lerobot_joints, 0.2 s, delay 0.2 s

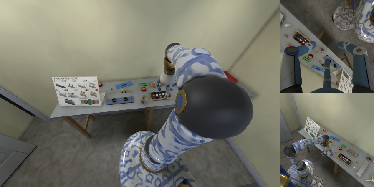R joints -3 -9 -39 113 -9 73 -118, 292 -224 373, -1 -6 -100, 10 99 -6, 65, tips 0 -42 147, 34 20 147, -34 20 147. Torso joints 580. Base. Camera 9 113 803, 59 -32 -74, -48 -88 0
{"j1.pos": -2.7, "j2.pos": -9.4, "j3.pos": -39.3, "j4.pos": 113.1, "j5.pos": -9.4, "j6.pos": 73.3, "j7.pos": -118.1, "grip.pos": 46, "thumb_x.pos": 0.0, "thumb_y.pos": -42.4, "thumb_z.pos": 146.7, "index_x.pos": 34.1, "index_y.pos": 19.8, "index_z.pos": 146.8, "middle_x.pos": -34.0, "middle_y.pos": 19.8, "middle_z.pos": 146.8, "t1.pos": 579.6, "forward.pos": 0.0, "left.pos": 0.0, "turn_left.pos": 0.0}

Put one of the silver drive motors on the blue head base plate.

{"j1.pos": 8.8, "j2.pos": 9.1, "j3.pos": -23.1, "j4.pos": 105.2, "j5.pos": -4.8, "j6.pos": 63.9, "j7.pos": -96.9, "grip.pos": 44, "thumb_x.pos": 0.0, "thumb_y.pos": -39.7, "thumb_z.pos": 146.5, "index_x.pos": 34.2, "index_y.pos": 19.7, "index_z.pos": 146.3, "middle_x.pos": -34.2, "middle_y.pos": 19.7, "middle_z.pos": 146.3, "t1.pos": 579.6, "forward.pos": 0.0, "left.pos": 0.0, "turn_left.pos": 0.0}
